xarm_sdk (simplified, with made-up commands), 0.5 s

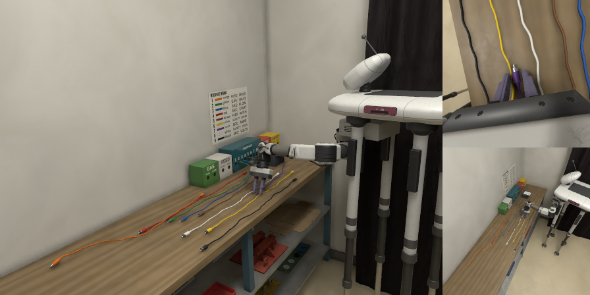R 474 439 20, -12 40 -91, 95 30 0, 26. Base. Camera -655 1452 668, 79 -56 -26, -59 -80 -7
arm.set_servo_cartesian([473.5, 438.8, 19.6, 179.9, -24.9, 107.3])
arm.set_gripper_position(197)
base.move(0.0, 0.0, 0.0)

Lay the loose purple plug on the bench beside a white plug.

arm.set_servo_cartesian([473.7, 438.7, 18.5, 179.9, -24.9, 107.3])
arm.set_gripper_position(0)
base.move(0.2, 0.3, 0.0)
